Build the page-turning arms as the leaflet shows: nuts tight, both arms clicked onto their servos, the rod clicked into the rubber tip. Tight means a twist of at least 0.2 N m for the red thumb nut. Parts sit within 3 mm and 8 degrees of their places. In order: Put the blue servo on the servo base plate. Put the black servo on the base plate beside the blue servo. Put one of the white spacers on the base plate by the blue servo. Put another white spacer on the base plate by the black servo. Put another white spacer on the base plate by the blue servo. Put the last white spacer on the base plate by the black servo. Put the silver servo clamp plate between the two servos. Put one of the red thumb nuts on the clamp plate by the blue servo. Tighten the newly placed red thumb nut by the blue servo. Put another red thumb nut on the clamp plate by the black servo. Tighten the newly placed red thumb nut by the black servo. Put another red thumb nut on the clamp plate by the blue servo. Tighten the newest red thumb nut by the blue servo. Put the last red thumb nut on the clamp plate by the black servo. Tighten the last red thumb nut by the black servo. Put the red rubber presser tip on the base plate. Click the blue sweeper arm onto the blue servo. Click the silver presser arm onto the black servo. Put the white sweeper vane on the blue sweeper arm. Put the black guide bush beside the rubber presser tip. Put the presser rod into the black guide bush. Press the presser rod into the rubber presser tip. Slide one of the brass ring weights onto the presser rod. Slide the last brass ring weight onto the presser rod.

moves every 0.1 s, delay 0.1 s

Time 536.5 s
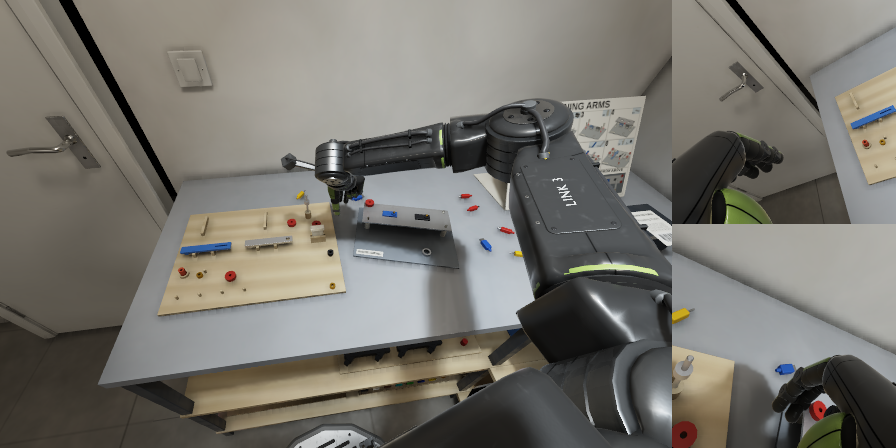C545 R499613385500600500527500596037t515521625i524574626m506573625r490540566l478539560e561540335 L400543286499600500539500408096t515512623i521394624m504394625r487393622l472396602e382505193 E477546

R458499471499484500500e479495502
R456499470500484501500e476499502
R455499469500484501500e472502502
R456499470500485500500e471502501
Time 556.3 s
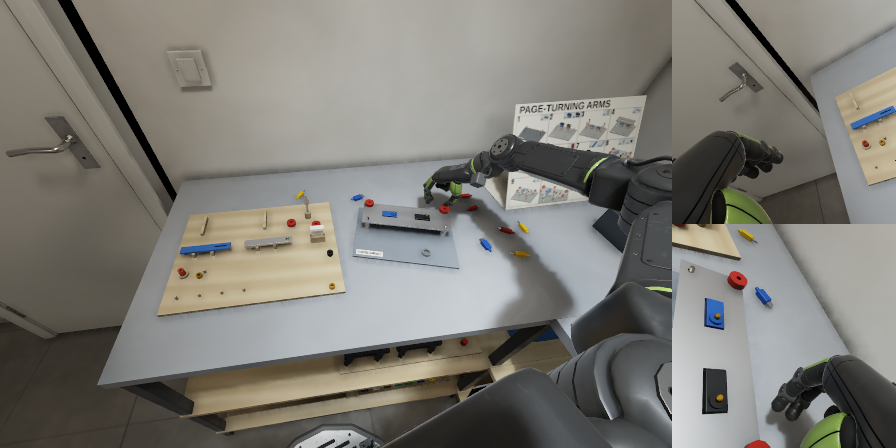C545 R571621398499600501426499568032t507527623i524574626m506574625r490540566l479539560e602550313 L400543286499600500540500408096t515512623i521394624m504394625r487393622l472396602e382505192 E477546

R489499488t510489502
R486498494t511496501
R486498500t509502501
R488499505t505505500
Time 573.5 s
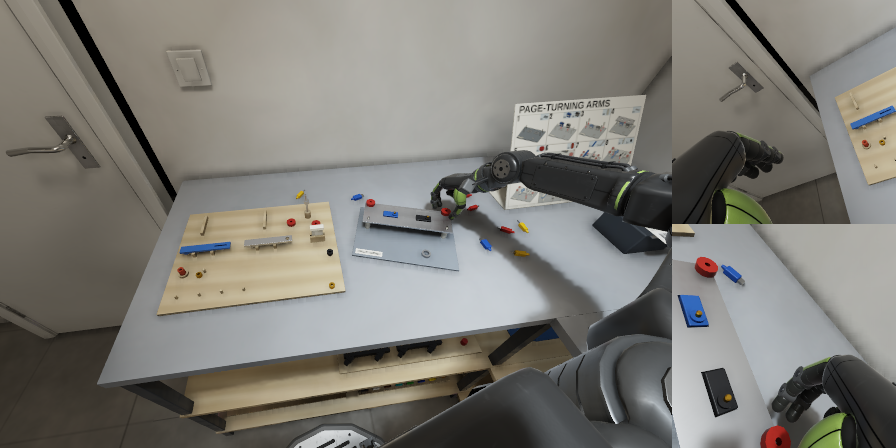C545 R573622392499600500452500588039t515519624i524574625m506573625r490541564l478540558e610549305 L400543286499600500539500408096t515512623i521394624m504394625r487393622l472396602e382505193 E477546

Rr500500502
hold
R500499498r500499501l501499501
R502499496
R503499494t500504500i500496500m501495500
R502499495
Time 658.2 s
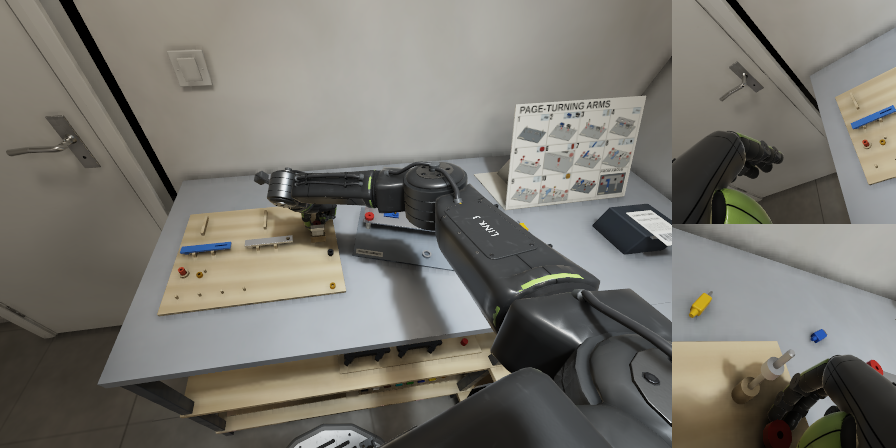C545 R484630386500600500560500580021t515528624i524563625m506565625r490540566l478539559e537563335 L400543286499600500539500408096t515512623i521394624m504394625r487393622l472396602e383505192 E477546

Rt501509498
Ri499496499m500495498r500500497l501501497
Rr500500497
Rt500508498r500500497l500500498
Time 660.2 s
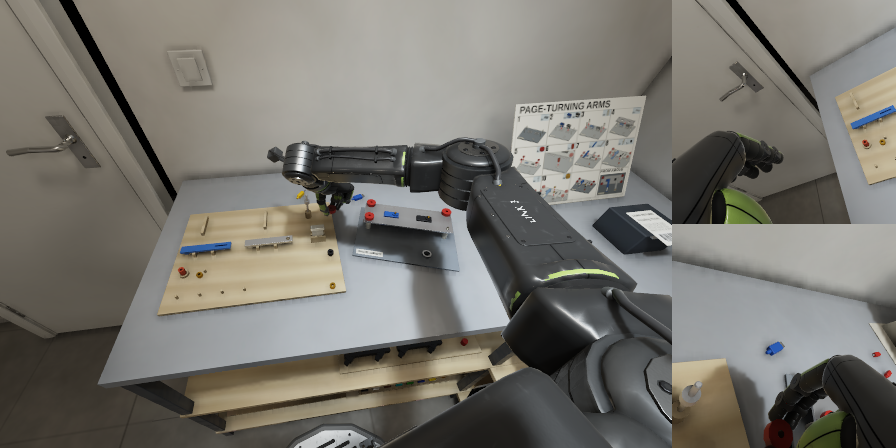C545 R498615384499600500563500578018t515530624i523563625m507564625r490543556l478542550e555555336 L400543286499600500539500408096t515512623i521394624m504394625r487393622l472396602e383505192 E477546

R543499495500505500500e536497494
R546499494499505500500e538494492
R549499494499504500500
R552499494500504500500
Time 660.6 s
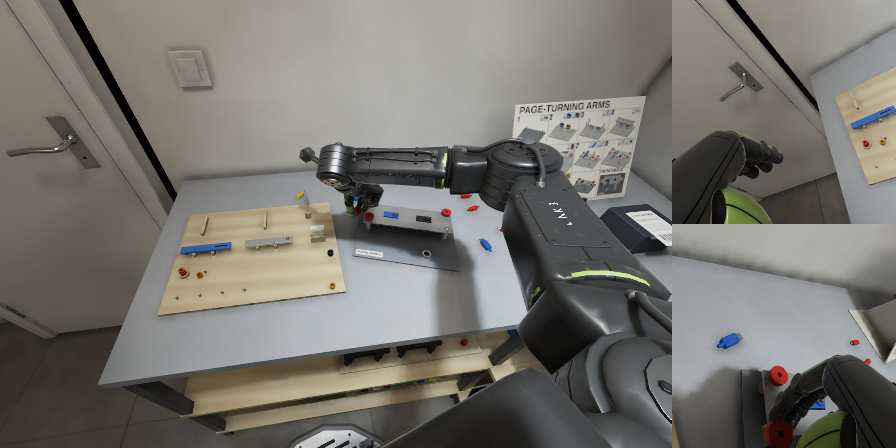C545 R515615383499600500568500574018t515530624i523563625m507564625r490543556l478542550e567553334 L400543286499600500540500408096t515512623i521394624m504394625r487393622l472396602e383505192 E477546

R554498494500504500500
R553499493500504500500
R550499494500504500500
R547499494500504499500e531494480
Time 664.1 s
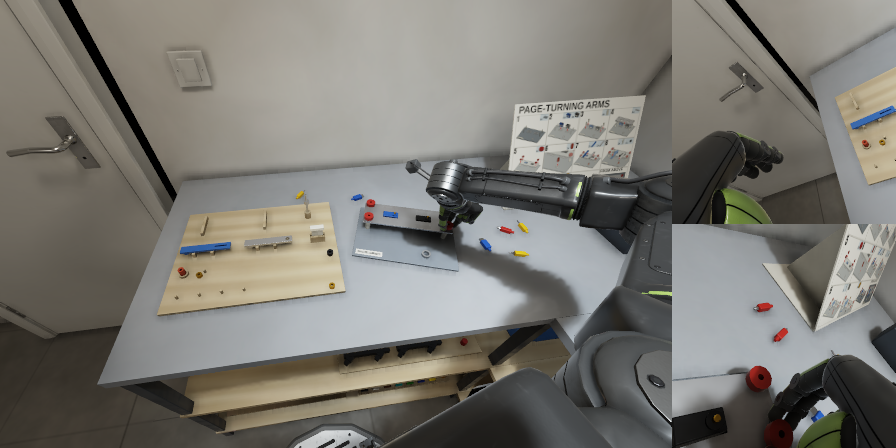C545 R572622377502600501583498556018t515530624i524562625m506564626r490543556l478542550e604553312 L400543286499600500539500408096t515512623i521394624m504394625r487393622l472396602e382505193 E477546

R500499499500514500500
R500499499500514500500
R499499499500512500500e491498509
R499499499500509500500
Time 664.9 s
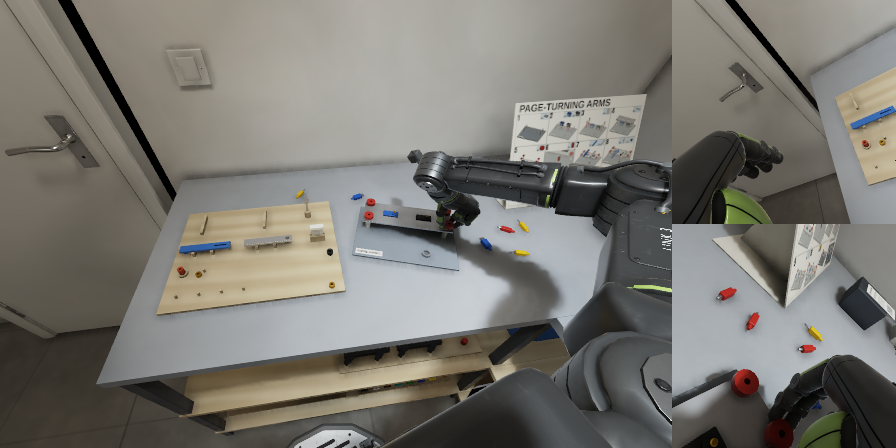C545 R571621377502600500595498530017t515530624i524562625m506564626r490543556l478542550e598552317 L400542286499600500540500408096t515512623i521394624m504394625r487393622l472396602e382505193 E477546

Rt500503500i500499500m500498500
Rt500499500i500501500m500501500
Rt500497500i500503500m500503500
Rt500495500i500505500m500505500
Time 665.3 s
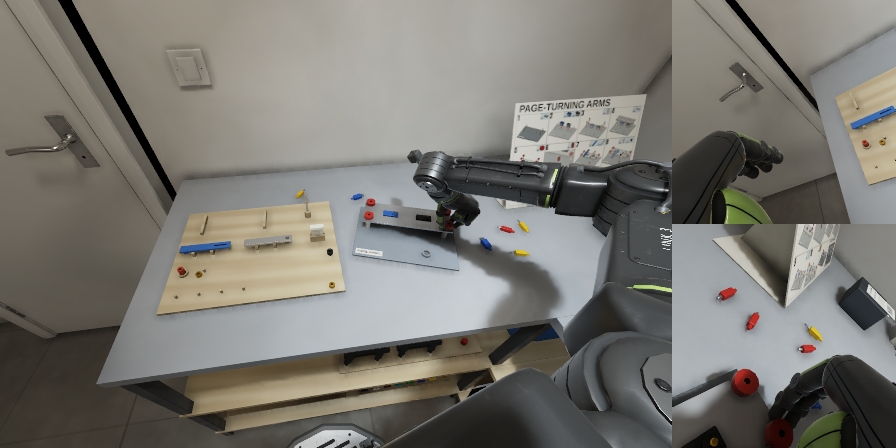C545 R571621377502600500595498530020t515529624i524564625m506565626r490543556l478542550e598552317 L400542286499600500539500408096t515512623i521394624m504394625r487393622l472396602e382505193 E477546

Rt500490500i500510500m500510499r500498504l500498504
Rt500492500m500508499r500499504l500499503
Ri500505500m500504499r500498507l501498506
Rl500499502
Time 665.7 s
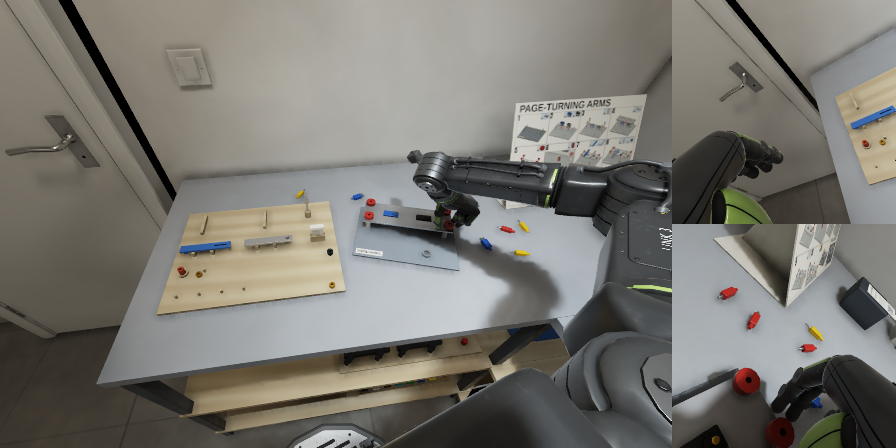C545 R571621376502600500595498530038t514521624i524573625m506575625r490542559l478540553e598553317 L400542286499600500539500408096t515512623i521394624m504394625r487393622l472396602e383505193 E477546

Rm500499500r500500504l501498503
Rr500500502l501499503
Rr500500502
hold
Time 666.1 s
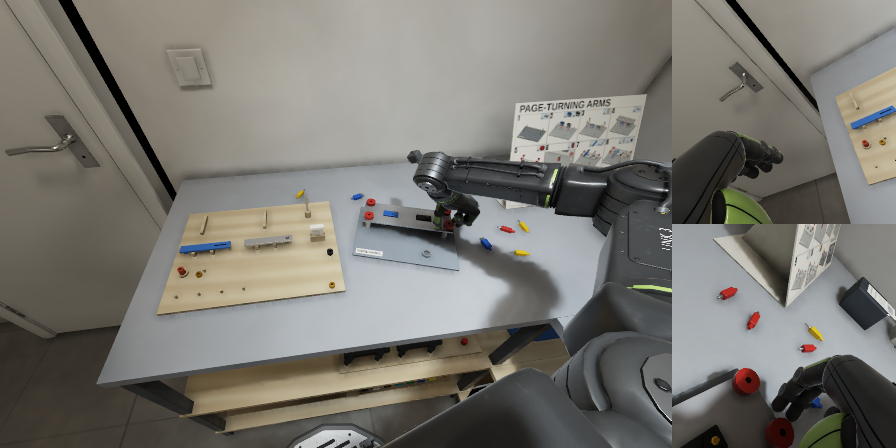C545 R571621377502600500595498530039t514520624i524574625m506574625r490541564l479538558e598553317 L400542286499600500539500408096t515512623i521394624m504394625r487393622l472396602e382505193 E477546

Rr500500502
Rl500501501
R502499500
R509497502500500501500
R515496504500500502500
R512497507500500502500
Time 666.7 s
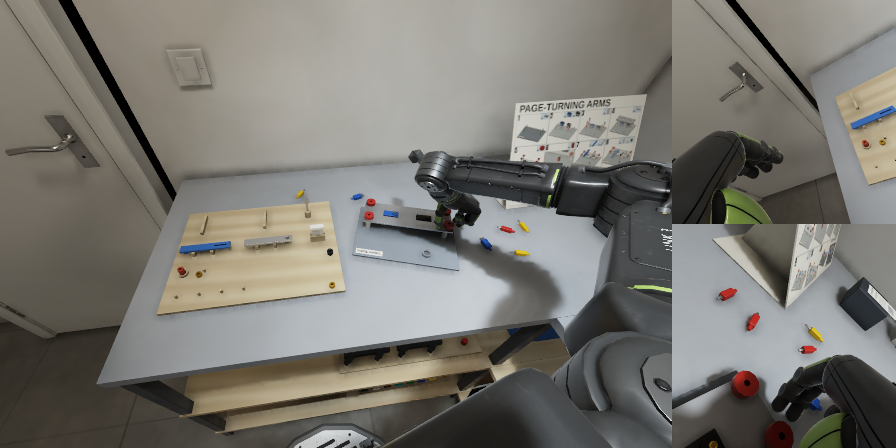C545 R573621377501600500595499530039t514520624i524574625m506574625r490541566l479539560e599552317 L400542286499600500539500408096t515512623i521394624m504394625r487393622l472396602e383505193 E477546

R507498509
R507499510t502507500
R509499508t502510500
R512500504t502512499
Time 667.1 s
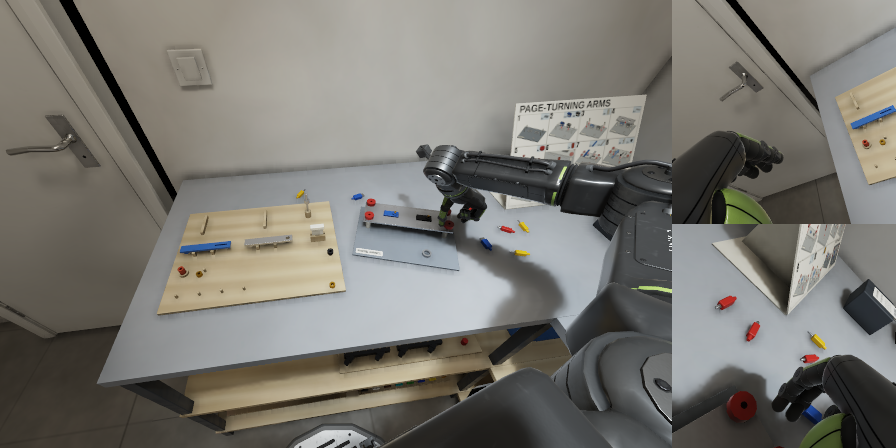C545 R576620381499600500595501530047t514512625i524574625m506574625r490541566l479539560e600552317 L400542286499600500539500408096t515512623i521394624m504394625r487393622l472396602e383505193 E477546

R514500499t500512499
R513499493t498510499
R510499489t496507499
R504500487t494502499
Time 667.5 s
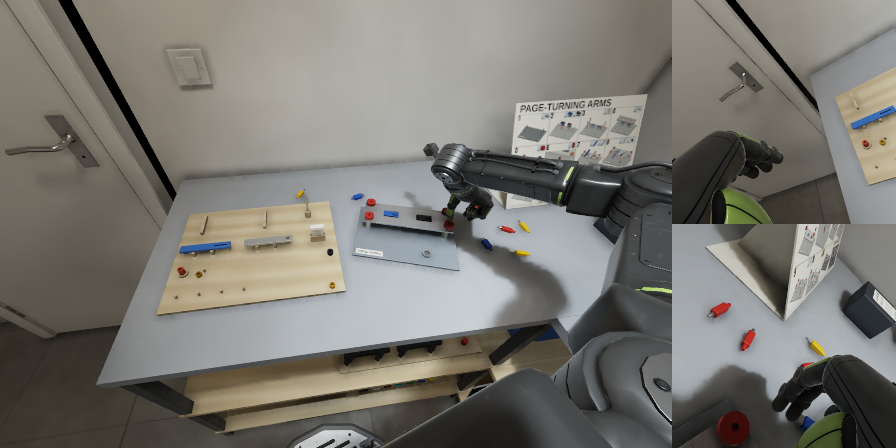C545 R581620381499600500596501530035t519524624i524574625m506574625r490541566l479539560e602552314 L400542286499600500539500408096t515512623i521394624m504394625r487393622l472396602e383505192 E477546

R499499488t498497500
R494499490t499494501
R492499492t500493501
R488499495t500491501
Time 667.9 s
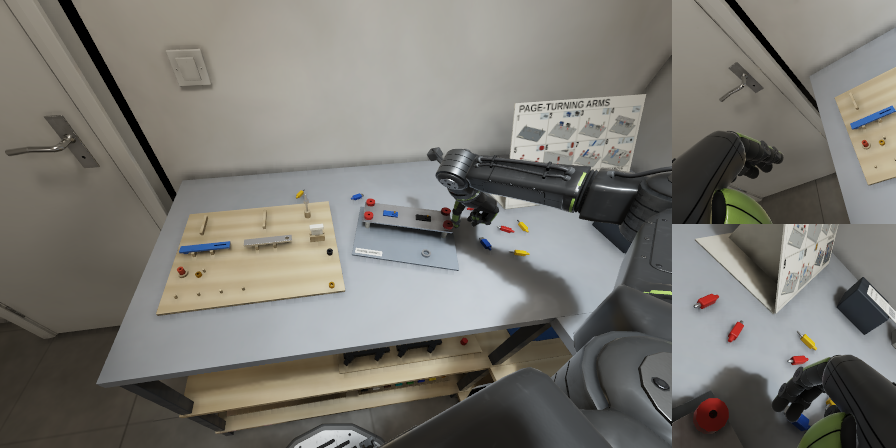C545 R582620377500600500595500530032t515527623i524574625m506574625r490541566l479539560e604552312 L400542286499600500539500408096t515512623i521394624m504394625r487393622l472396602e382505193 E477546

R486499499t501489501
R485499504t502487502
R487499509t505487502
R491499513t508490502
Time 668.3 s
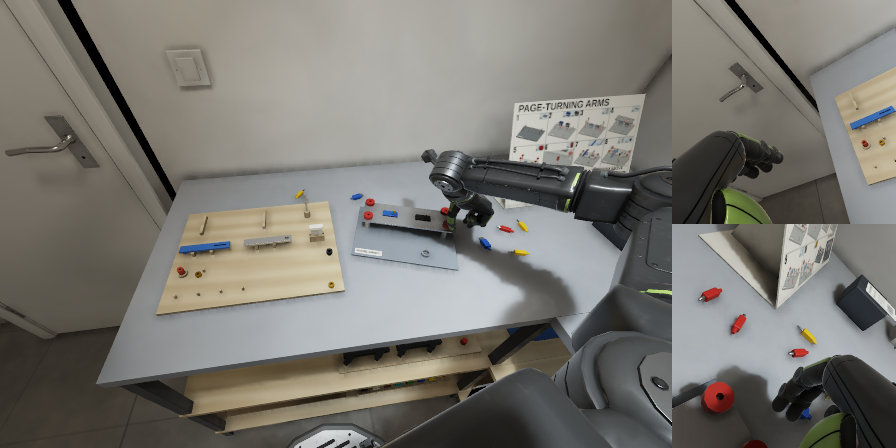C545 R578620376500600500595500530036t509523623i524574625m506574625r490541566l479539560e602552314 L400542286499600500539500408096t515512623i521394624m504394625r487393622l472396602e382505193 E477546

R498499514t510496501
R504499512t508502500
R509499508t503505500
R511499503t499507499
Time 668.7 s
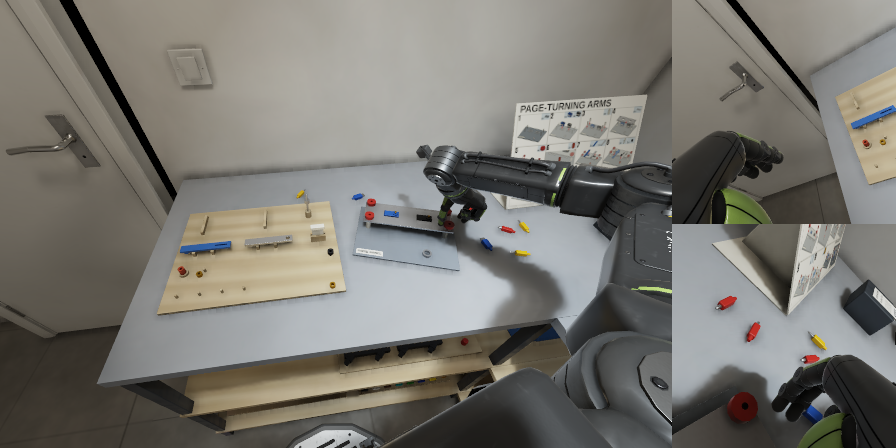C545 R577620381500600500595500530047t518511625i524574625m506574625r490541566l479539560e600553316 L400542286499600500539500408096t515512623i521394624m504394625r487393622l472396602e383505192 E477546

R511499498t497507499
R511499494t496508499
R509499490t494507499
R506499486t491506499
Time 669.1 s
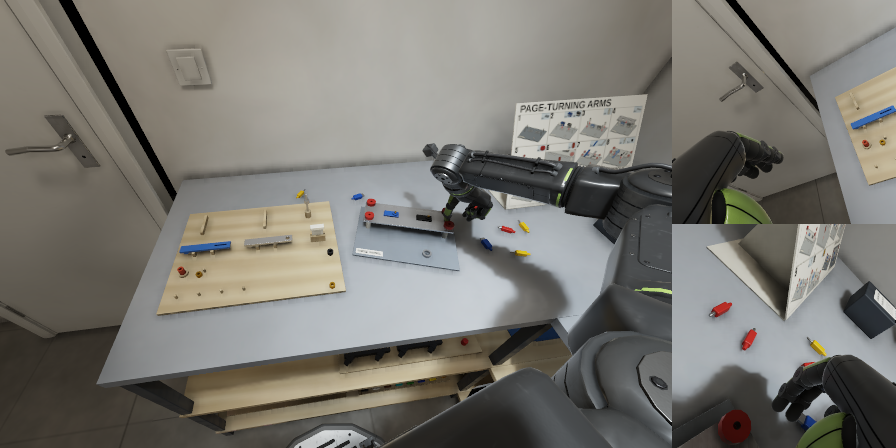C545 R581620382499600501595500530042t522517624i524574625m506574625r490541566l479539560e602553315 L400542286499600500540500408096t515512623i521394624m504394625r487393622l472396602e383505192 E477546

R501499485t490502500
R495500486t491498500
R491500490t494495501e499498501
R488499495t497495501e496498504
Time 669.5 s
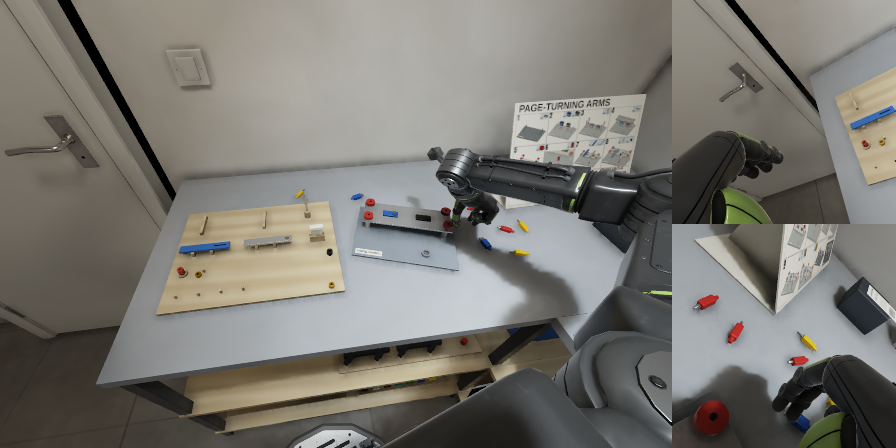C545 R581620377499600500596500530033t513525623i524574625m506574625r490541566l479539560e604552312 L400542286499600500539500408096t515512623i521394624m504394625r487393622l472396602e382505193 E477546

R487499500t500494501e494500506
R488500504t503494501e492502508
R490499508t505495501e491500509
R494498511t508495501
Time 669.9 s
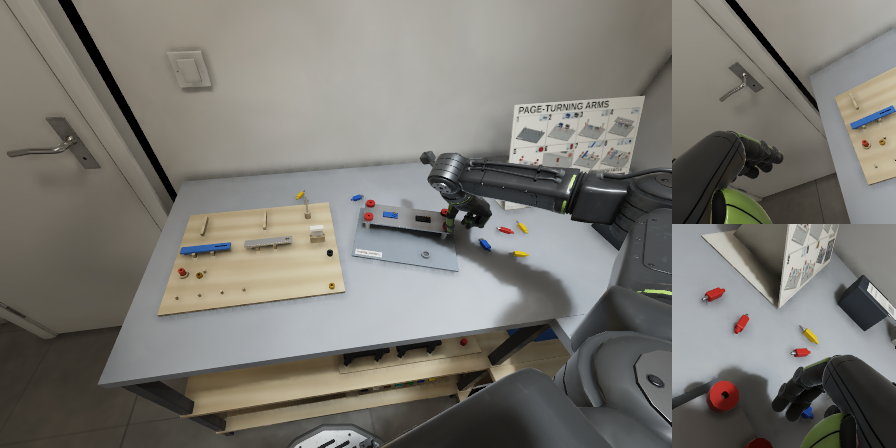C545 R577622376500600500595500530037t506522624i524574625m506574625r490541566l479539560e602553314 L400543286499600500540500408096t515512623i521394624m504394625r487393622l472396602e382505193 E477546

R499498513t511499500
R505499512t512503500
R510499510t510507500
R513499505t506509500
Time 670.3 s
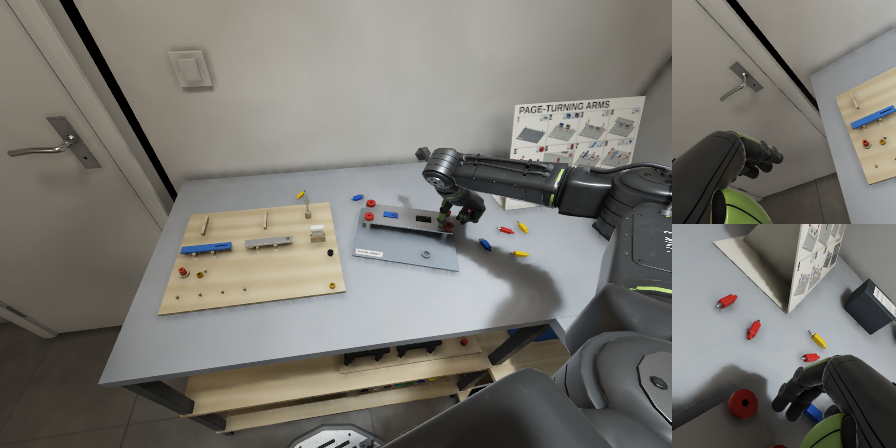C545 R576622381499600500595501530047t514512625i524574625m506574625r490541566l479539560e600553317 L400543286499600500540500408096t515512623i521394624m504394625r487393622l472396602e383505193 E477546

R513499499t502509499
R511498494t499506499
R509498490t496505499
R504499488t495502500
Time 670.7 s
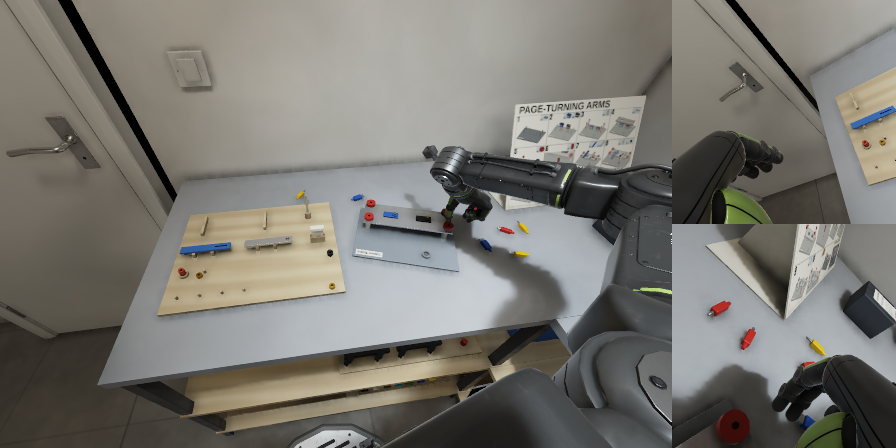C545 R581622381499600500595500530037t522521624i524574625m506574625r490541566l479539560e601553314 L400543286499600500539500408096t515512623i521394624m504394625r487393622l472396602e382505192 E477546

R500500487t493500500
R495500488t492497501
R491500490t492494501
R488500494t494491502
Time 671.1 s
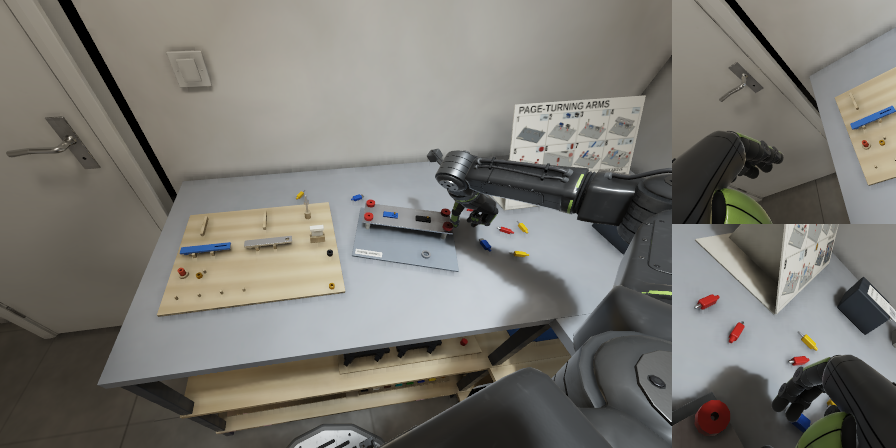C545 R582621377500600501596500529030t518528623i524574625m506574625r490541566l479539560e604553312 L400543286499600500539500408096t515512623i521394624m504394625r487393622l472396602e382505193 E477546

R486499499t496488502
R486499504t499487502
R488499508t503488501
R492499512t507491501
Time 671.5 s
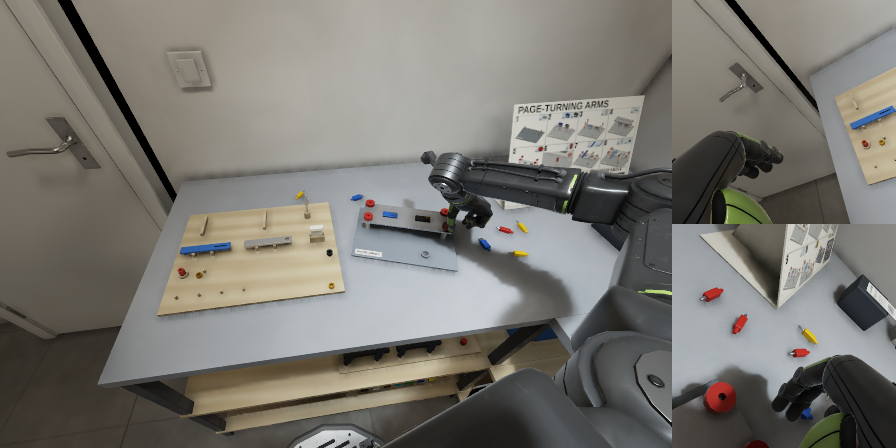C545 R578622376500600500595500530036t507522624i524574625m506574625r490541566l479539560e602553314 L400543286499600500540500408096t515512623i521394624m504394625r487393622l472396602e382505193 E477546

R497499513t510496501
R503498512t511502500
R508498509t509506500
R511499505t506509499
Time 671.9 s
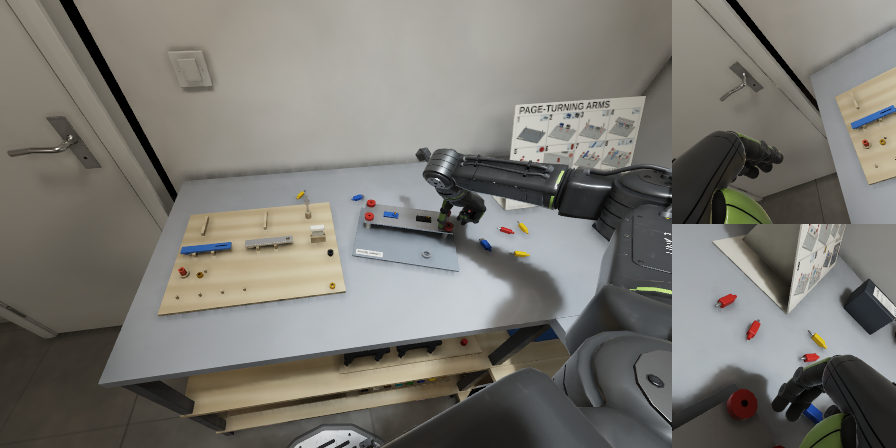C545 R577622381500600500595501530050t514509625i524574625m506574625r490541566l479539560e600554316 L400543286499600500540500408096t515512623i521394624m504394625r487393622l472396602e383505193 E477546

R512499500t501509500
R512499494t498509499
R508498490t496506500
R504499487
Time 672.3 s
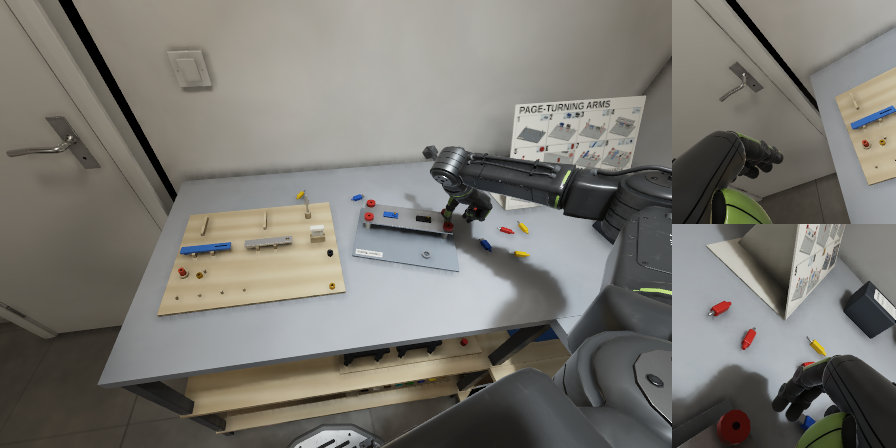C545 R581622381499600500595501530041t523518624i524574625m506574625r490541566l479539560e601553314 L400543286499600500539500408096t515512623i521394624m504394625r487393622l472396602e382505192 E477546

R500499486t492501500
R495500487t491497500
R491500490t491494500
R487500494t493492501
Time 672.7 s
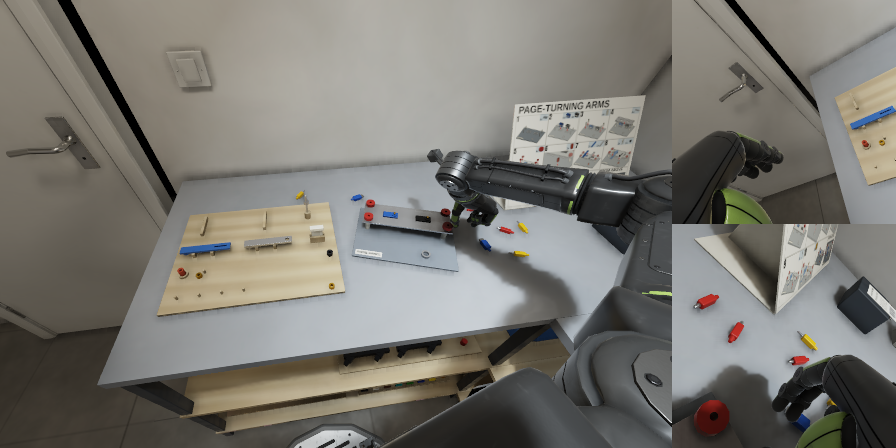C545 R582622377500600501596500529031t517528623i524574625m506574625r490541566l479539560e604553312 L400543286499600500539500408096t515512623i521394624m504394625r487393622l472396602e382505193 E477546

R485500499t496490501
R486500504t500489502
R489499508t503490501e490499510
R493499511t506492501e491499509
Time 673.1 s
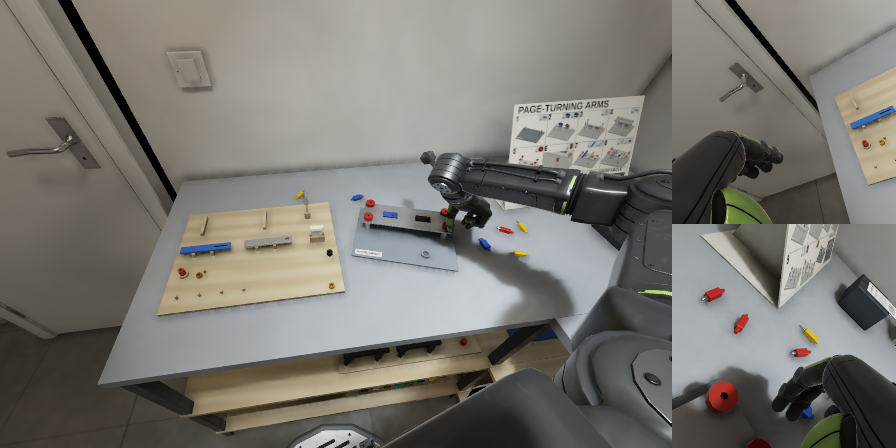C545 R577622376500600500595500530037t508522624i524574625m506574625r490541566l479539560e602554314 L400543286499600500539500408096t515512623i521394624m504394625r487393622l472396602e382505193 E477546

R498499513t509497501e492498508
R503499512t511502501e495499505
R508498509t509507501e498500502
R511499504t506510500
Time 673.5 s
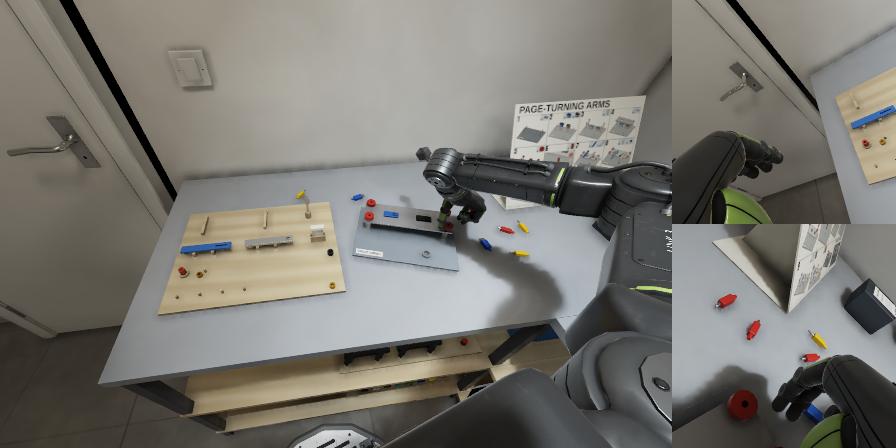C545 R577621381499600500595501530049t513509625i524574625m506574625r490541566l479539560e600553317 L400543286499600500539500408096t515512623i521394624m504394625r487393622l472396602e383505193 E477546

R513499500t503511499
Rt500512499
R504498498t497510499
Rt495507499
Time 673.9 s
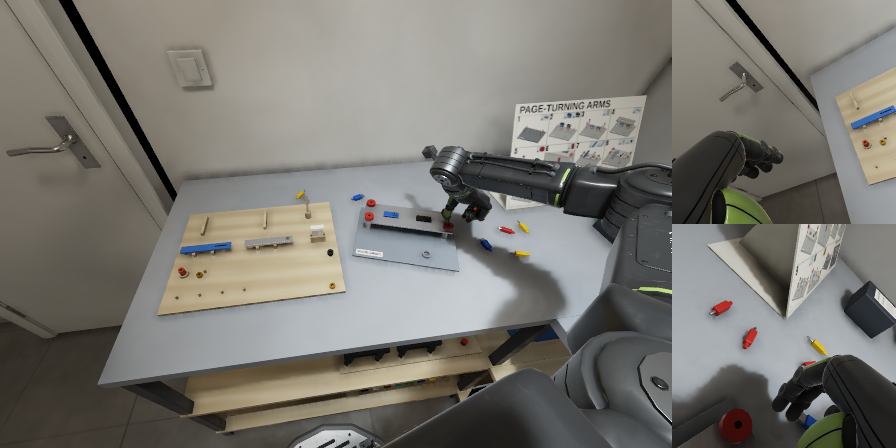C545 R580622382499600500595501530041t522518625i524574625m506574625r490541566l479539560e601553315 L400543286499600500539500408096t515512623i521394624m504394625r487393622l472396602e382505192 E477546

Rt495503499
R500499499t495501500
R502499496t496499500
R505499491t497497500
